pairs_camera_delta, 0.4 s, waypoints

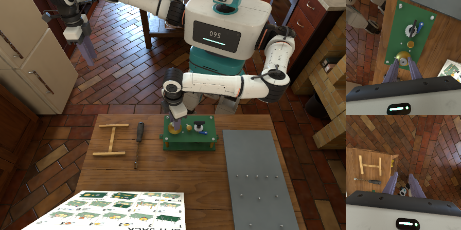R -355 -246 823, 3 56 83, 2 -83 56, 40. L 8 36 796, 3 56 83, 40 75 -52, 33. Base. Camera 812, -3 -56 -83

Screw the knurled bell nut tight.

L: position x=+5 y=-35 z=-42 rotation rx=+0.0 ry=-0.5 rz=-0.7 | base forward=+0 left=+0 turn_left=+0.0
